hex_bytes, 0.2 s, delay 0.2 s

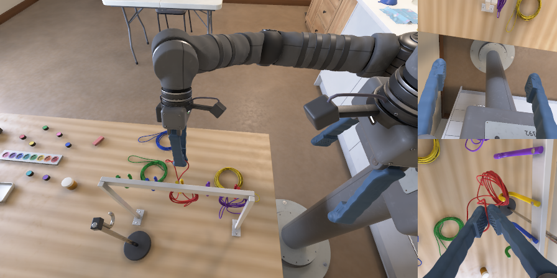R -74 442 251, -4 93 -37, -8 -37 -92, 0. L 206 302 144, 0 100 0, 12 0 99, 124. Camera 707, 0 81 59, 100 0 0

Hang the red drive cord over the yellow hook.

80B92A886800800800FFF800800800800800800000
